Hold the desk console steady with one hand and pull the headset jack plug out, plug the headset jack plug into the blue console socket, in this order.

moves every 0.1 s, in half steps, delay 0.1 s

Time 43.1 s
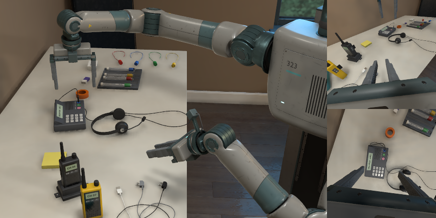C530 R420687616497599513598501520128e492635653 L494699526432553551560500580030e603704450

hold
hold
hold
hold
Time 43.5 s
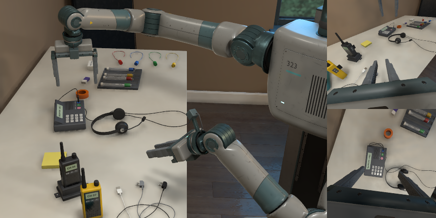C530 R421685616497599514598500519128e492635653 L494699526432553551560500580030e602704450

hold
hold
hold
hold
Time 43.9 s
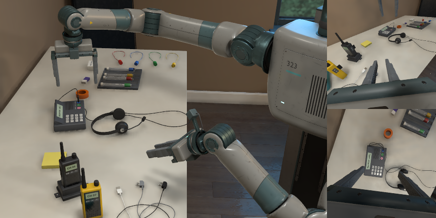C530 R421685616497599514598500519128e492635653 L494699526432553551560500580030e602704450

hold
hold
hold
hold
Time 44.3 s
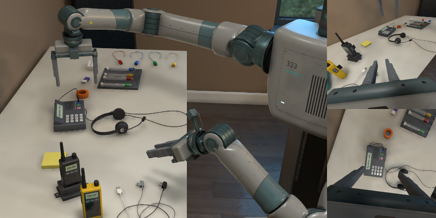C530 R421685616497599514598500519128e492635653 L494699526432553551560500580030e602704450

done
